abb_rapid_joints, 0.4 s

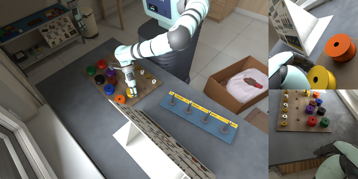R joints 40 94 -24 105 144 -93 12, 423 -367 901, -45 -3 -89, 64 69 -34, 81, tips 13 -10 103, 18 89 104, 3 90 105. L joints 102 45 -105 97 -145 108 -67, 545 186 774, 0 0 -100, -36 -93 0, 49, tips 13 -9 105, 20 -71 106, 5 -71 105. Torso joints 160. Base. Camera 873 617 1500, -38 -47 -80, -72 70 -7
T_ROB_R: MoveAbsJ [39.9,94.4,-24.5,104.9,143.6,-93.4,11.7], vmax, fine, tool0;
T_ROB_R: g_MoveTo 80.6;
T_ROB_R: Set_thumb [12.6,-10.4,103.3];
T_ROB_R: Set_index [17.8,89.0,104.3];
T_ROB_R: Set_middle [3.4,89.7,105.3];
T_ROB_L: MoveAbsJ [102.0,44.7,-104.6,97.2,-144.7,108.4,-67.4], vmax, fine, tool0;
T_ROB_L: g_MoveTo 49.5;
T_ROB_L: Set_thumb [12.9,-8.7,104.8];
T_ROB_L: Set_index [19.7,-71.0,105.6];
T_ROB_L: Set_middle [5.1,-70.6,105.4];
Set_torso [160.3];
Set_base [0.0,0.0,0.0];

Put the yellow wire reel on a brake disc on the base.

T_ROB_R: MoveAbsJ [39.9,94.5,-24.4,105.0,143.6,-93.3,11.7], vmax, fine, tool0;
T_ROB_R: Set_thumb [12.6,-10.3,103.3];
T_ROB_R: Set_middle [3.4,89.6,105.3];
T_ROB_L: MoveAbsJ [104.1,47.7,-104.7,99.0,-143.7,108.7,-69.3], vmax, fine, tool0;
T_ROB_L: g_MoveTo 34.8;
T_ROB_L: Set_thumb [12.9,-21.9,102.8];
T_ROB_L: Set_index [19.2,-63.5,104.7];
T_ROB_L: Set_middle [4.7,-63.3,104.5];
